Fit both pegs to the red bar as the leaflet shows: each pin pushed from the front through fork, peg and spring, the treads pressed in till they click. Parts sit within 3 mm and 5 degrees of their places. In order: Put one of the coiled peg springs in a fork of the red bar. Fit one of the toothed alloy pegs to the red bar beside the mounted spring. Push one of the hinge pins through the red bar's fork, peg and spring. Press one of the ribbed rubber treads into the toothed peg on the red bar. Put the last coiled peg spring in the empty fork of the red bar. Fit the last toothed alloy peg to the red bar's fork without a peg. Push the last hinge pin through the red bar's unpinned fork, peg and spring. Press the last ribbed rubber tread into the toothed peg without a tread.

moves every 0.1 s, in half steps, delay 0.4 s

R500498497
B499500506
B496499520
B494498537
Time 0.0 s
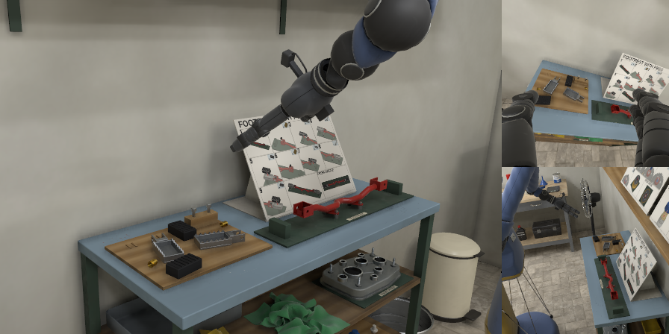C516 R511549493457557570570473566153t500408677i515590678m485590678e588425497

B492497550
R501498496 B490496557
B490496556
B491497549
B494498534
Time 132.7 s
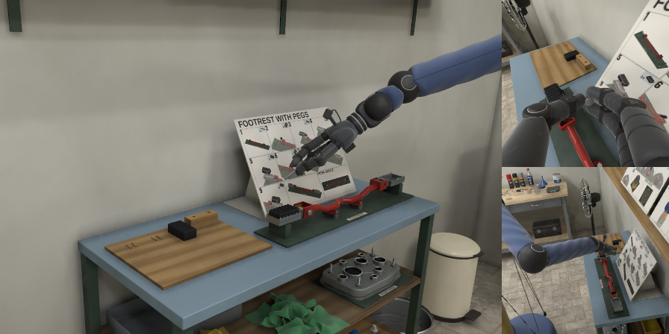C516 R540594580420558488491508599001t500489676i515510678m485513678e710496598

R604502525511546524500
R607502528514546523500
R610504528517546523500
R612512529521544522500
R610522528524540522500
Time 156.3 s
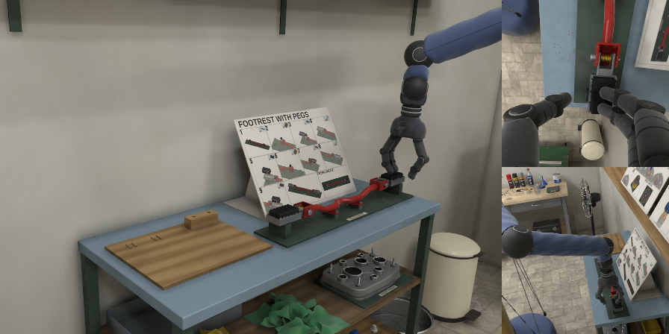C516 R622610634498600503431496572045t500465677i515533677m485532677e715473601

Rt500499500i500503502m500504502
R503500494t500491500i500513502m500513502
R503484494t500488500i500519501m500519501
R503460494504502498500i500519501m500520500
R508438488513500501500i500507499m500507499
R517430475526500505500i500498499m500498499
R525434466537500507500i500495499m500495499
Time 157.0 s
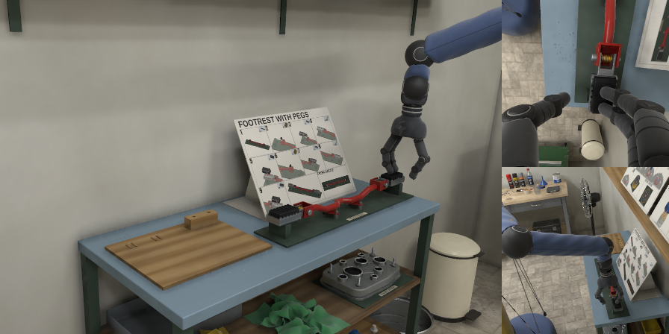C516 R623609634498600503431497572062t500458677i515542679m485542679e715473601

R528444463537500507500
R525452466531500507500m500498500
R520464472522500506500
R516474479511500502500
R511484485
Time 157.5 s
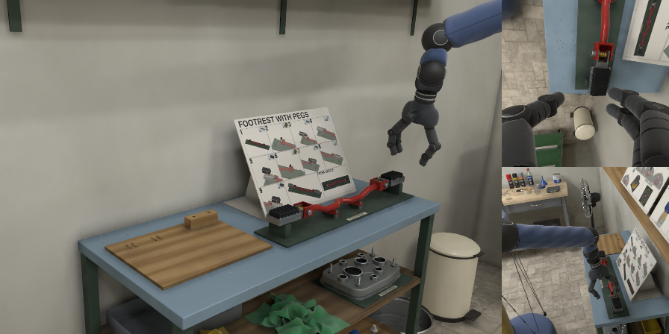C516 R627593628494596528432475569071t500453677i515546678m485547678e728459595

hold
R503496497500500500500
hold
R501496496
hold
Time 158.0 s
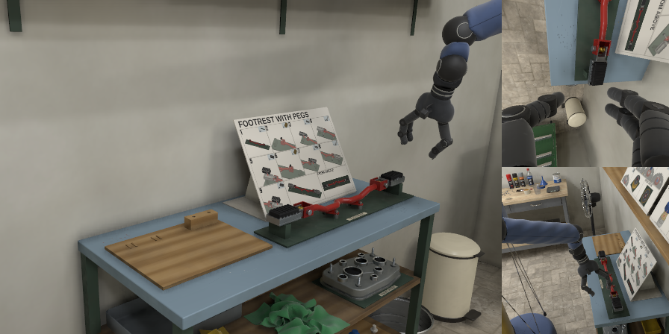C516 R631587624492592538432466566071t500453677i515546678m485546678e733453592

hold
hold
hold
hold
R500496497
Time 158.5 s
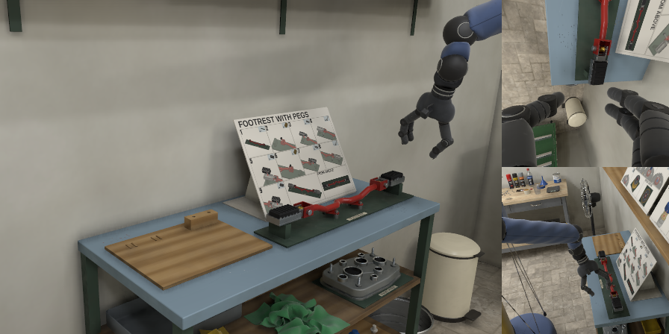C516 R631587624492592539432466566071t500453677i515546678m485546678e733452592

hold
hold
hold
hold
hold
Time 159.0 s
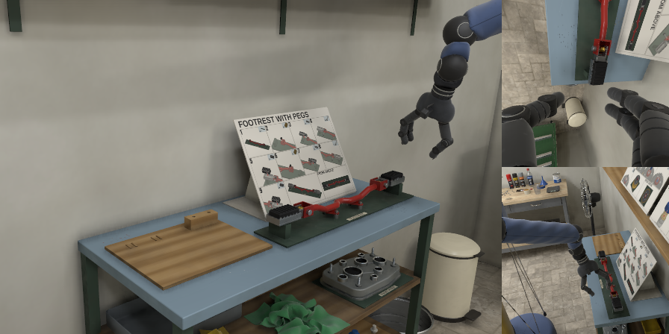C516 R631587624492592538432466566071t500453677i515546678m485546678e733452592

done
